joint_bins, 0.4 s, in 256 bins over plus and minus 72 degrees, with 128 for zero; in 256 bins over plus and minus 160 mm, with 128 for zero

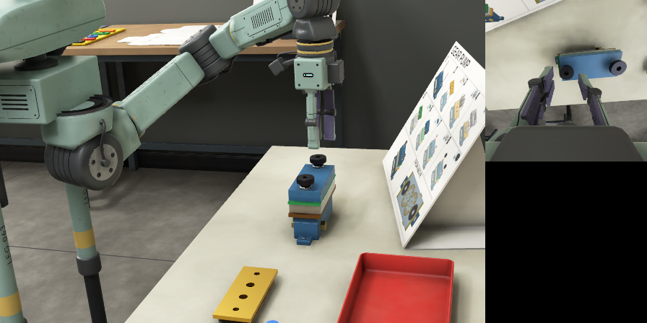R joints -70 110 65 101 64 109 146, 651 111 1016, 0 0 -100, -10 -100 0, 42. Torso joints 574. Base. Camera 920 -1076 1406, -31 89 -34, 95 31 -7

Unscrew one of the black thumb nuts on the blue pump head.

127 123 129 133 132 127 137 90 128 128 128 128
